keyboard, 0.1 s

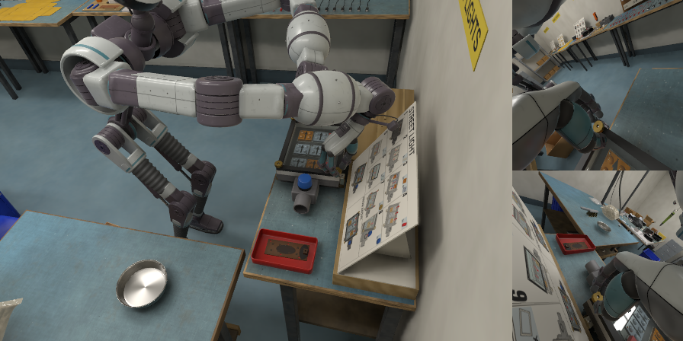R 159 852 815, 0 100 -1, -95 0 -33, 14, tips 13 40 152, 34 71 154, 9 77 155. L 41 853 1112, 0 100 0, 63 0 -77, 34, tips 21 -30 154, 34 -85 155, 9 -85 154. Base. Camera 1769, -8 71 70, 99 12 0

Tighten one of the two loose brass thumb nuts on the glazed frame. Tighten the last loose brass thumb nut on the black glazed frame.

R> e13 x13 thumb 2 0 0 middle 0 -1 -1
